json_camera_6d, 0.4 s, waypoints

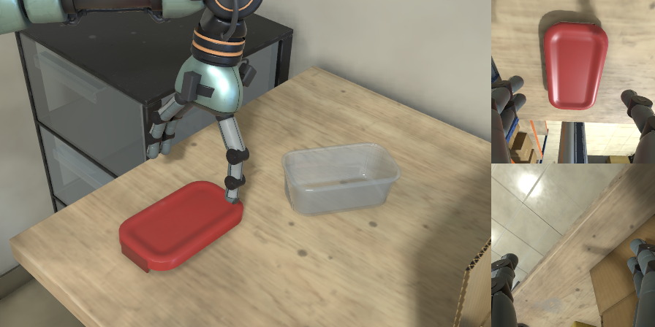R 217 290 292, -5 78 62, -6 -62 78, 126, tips 0 -75 146, 12 74 147, -12 74 147. L -66 5 721, -21 87 45, 75 44 -49, 114, tips 0 66 146, 12 -65 147, -12 -65 147. Camera 548, 5 -78 -62
{"right": {"position": [0.217, 0.290, 0.292], "rotation": [-0.997, -0.001, -0.083, -0.064, -0.621, 0.781], "gripper": 0.126, "thumb": [0.000, -0.075, 0.146], "index": [0.012, 0.074, 0.147], "middle": [-0.012, 0.074, 0.147]}, "left": {"position": [-0.066, 0.005, 0.721], "rotation": [0.624, -0.238, 0.745, 0.754, 0.436, -0.492], "gripper": 0.114, "thumb": [0.000, 0.066, 0.146], "index": [0.012, -0.065, 0.147], "middle": [-0.012, -0.065, 0.147]}}

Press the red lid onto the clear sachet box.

{"right": {"position": [0.217, 0.290, 0.292], "rotation": [-0.997, -0.001, -0.083, -0.065, -0.621, 0.781], "gripper": 0.126, "thumb": [0.000, -0.075, 0.146], "index": [0.012, 0.074, 0.147], "middle": [-0.012, 0.074, 0.147]}, "left": {"position": [-0.068, 0.028, 0.740], "rotation": [0.624, -0.237, 0.745, 0.753, 0.436, -0.492], "gripper": 0.114, "thumb": [0.000, 0.066, 0.146], "index": [0.012, -0.065, 0.147], "middle": [-0.012, -0.065, 0.147]}}
